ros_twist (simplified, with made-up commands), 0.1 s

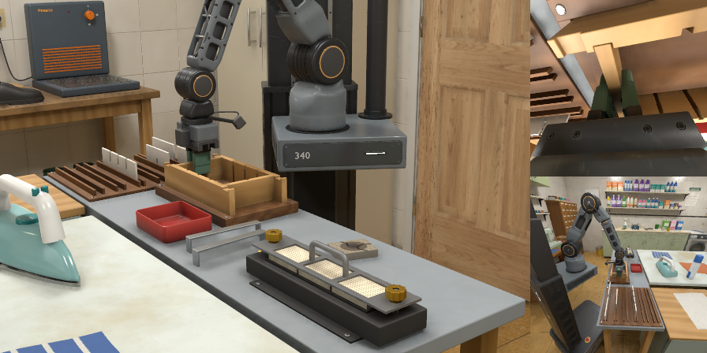R 236 -286 50, 0 0 -100, 84 54 0, 11. Base. Camera 1791 -193 460, -96 3 -27, 4 100 -2

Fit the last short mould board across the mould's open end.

twist: {linear: {x: 0.000, y: 0.000, z: 0.000}, angular: {x: 0.00, y: 0.00, z: 0.00}}
gripper: {position: 0.023}
cmd_vel: {linear: {x: 0.000, y: 0.000}, angular: {z: 0.00}}
